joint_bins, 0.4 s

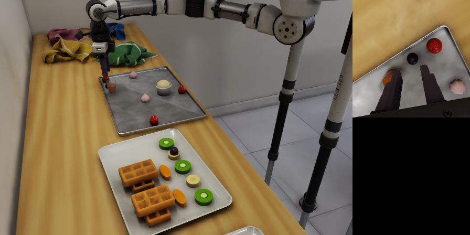R joints 49 94 -91 60 -86 91 23, 862 -208 77, -1 0 -100, -19 -98 0, 30. Torso joints 636. Base. Camera 799 929 583, -15 -82 -55, -98 19 -2

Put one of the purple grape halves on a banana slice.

128 126 127 126 127 126 125 69 128 128 128 128
